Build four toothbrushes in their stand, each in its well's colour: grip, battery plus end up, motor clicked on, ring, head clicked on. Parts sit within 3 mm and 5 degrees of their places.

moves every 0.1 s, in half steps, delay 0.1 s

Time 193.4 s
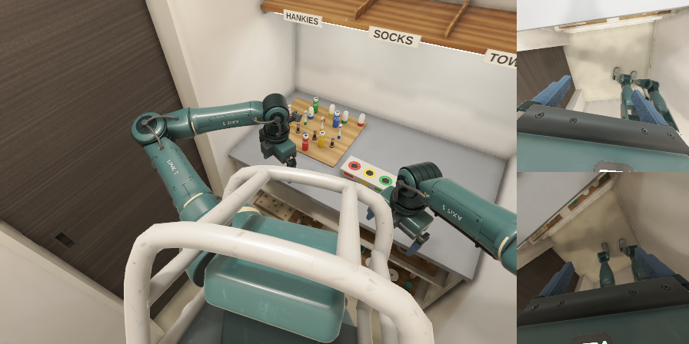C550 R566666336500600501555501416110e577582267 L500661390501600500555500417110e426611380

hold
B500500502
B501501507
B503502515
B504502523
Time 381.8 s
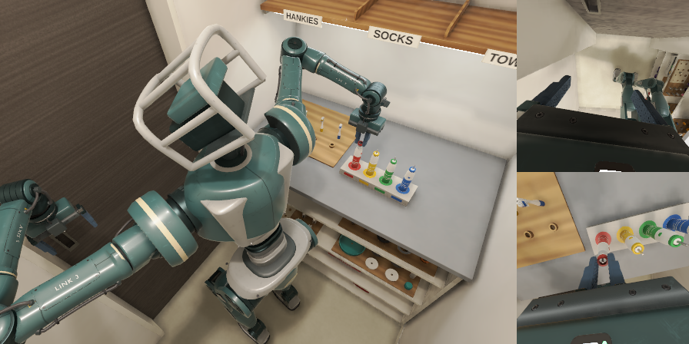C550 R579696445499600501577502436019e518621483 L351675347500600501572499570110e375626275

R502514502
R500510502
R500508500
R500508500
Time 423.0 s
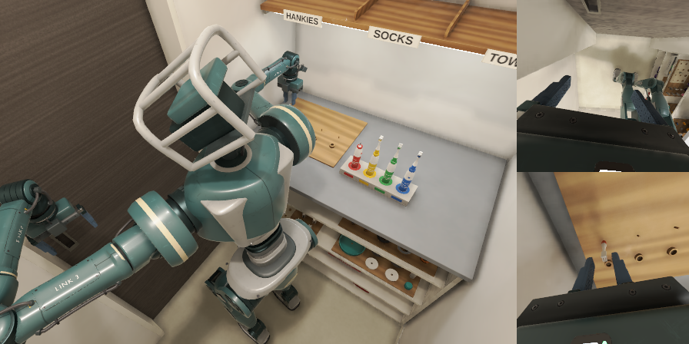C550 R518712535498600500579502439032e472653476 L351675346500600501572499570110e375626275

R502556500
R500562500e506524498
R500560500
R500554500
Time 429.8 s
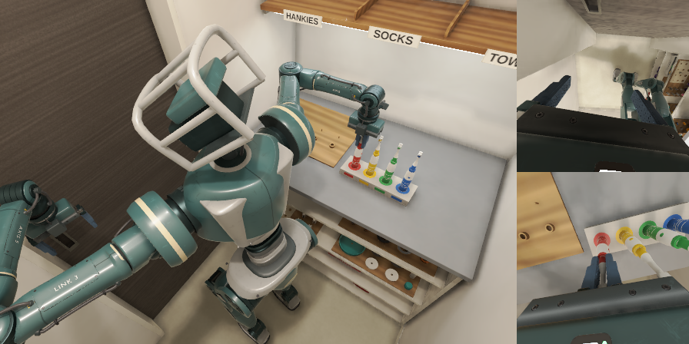C550 R579698445501600500577500436012e516644487 L351675346500600501572499570110e375626275

R500530502
R502502502
hold
hold
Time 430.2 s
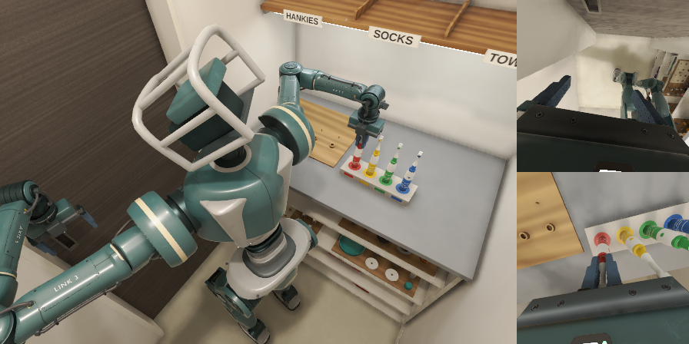C550 R579698445500600500577500436012e517644486 L351675347500600501572500570110e375626275

hold
hold
hold
hold
R500500500
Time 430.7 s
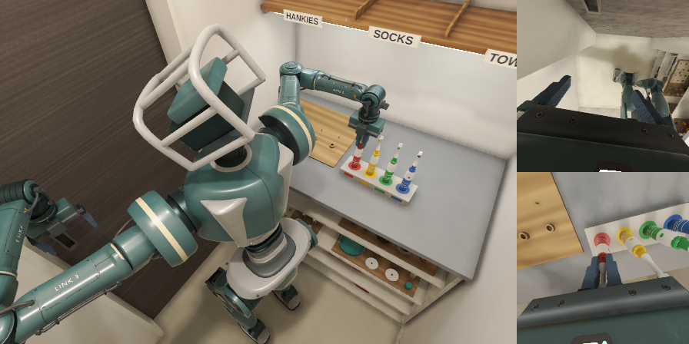C550 R579698445500600500577500436012e517644486 L351675347500600501572500570110e375626275

hold
hold
R500500500500500500518
hold
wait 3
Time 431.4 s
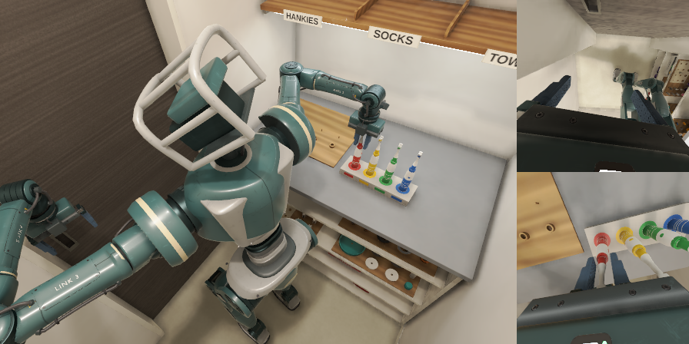C550 R579698445500600500577500436030e517644486 L351675347500600501572500570110e375626275

R500494500
R496488498500500500540
R486484488
R476484474
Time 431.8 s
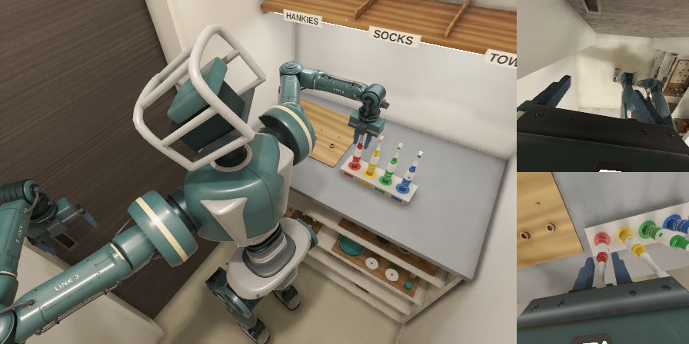C550 R578695444500600500577500436046e516644487 L351675347500600501572500570110e375626275

R460486454
R448488438
R444484432
R448480436
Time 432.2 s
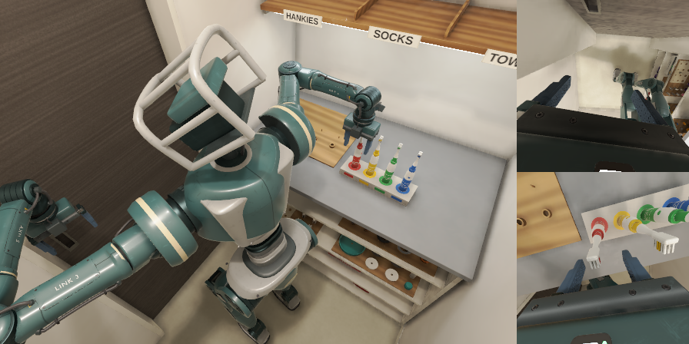C550 R568692432500600500577500436070e517643486 L351675347500600501572500570110e375626275

R464484458
R484494482
hold
hold
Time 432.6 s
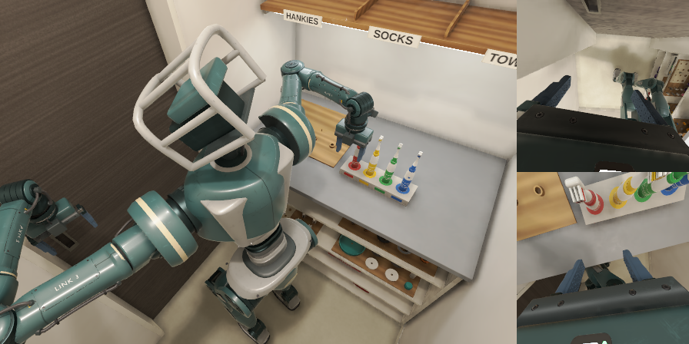C550 R563690426500600500577500436070e519643486 L351675347500600501572500570110e375626275

R502500500
hold
hold
hold
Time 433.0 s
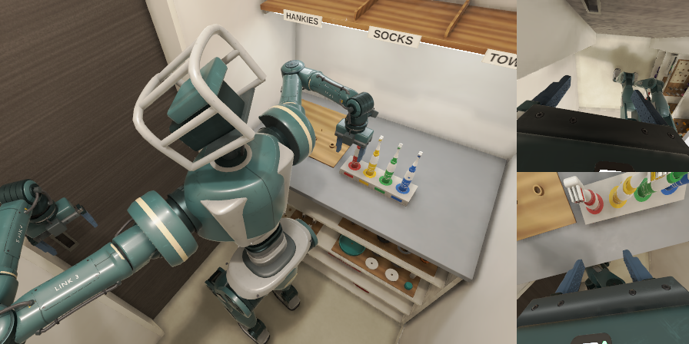C550 R563690426500600500577500436070e519643486 L351675347500600501572500570110e375626275

hold
hold
hold
hold
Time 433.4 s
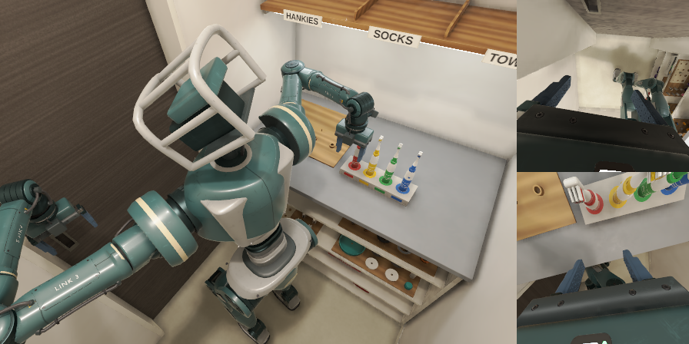C550 R563690426500600500577500436070e519643486 L351675347500600501572500570110e375626275

done
